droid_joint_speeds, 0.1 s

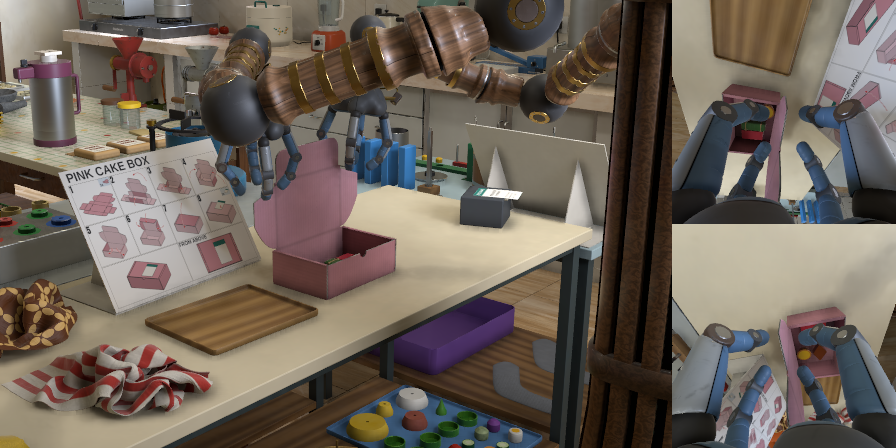R joints 35 53 -64 95 56 -106 -80, 729 -142 225, 5 13 -99, -56 82 8, 65, tips 0 -42 179, 42 0 179, 0 43 179, -42 0 179. L joints 42 69 -84 97 71 -90 -70, 724 150 226, 6 -13 -99, 53 84 -8, 65, tips 0 42 179, 42 0 179, 0 -42 179, -42 0 179. Torso joints 443. Base. Camera -674 1507 734, 63 -72 -29, -75 -66 0

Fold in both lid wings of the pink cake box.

[-0.07, 0.13, -0.33, -0.10, 0.06, 0.23, 0.19, 0.66, 0.000, 0.000, 0.000, 0.000, 0.000, 0.000, 0.000, 0.000, 0.000, 0.000, 0.000, 0.000, -0.19, -0.05, -0.08, -0.14, -0.12, 0.05, 0.15, 0.67, 0.000, 0.000, 0.000, 0.000, 0.000, 0.000, 0.000, 0.000, 0.000, 0.000, 0.000, 0.000, 0.005, 0.000, 0.000, 0.00]
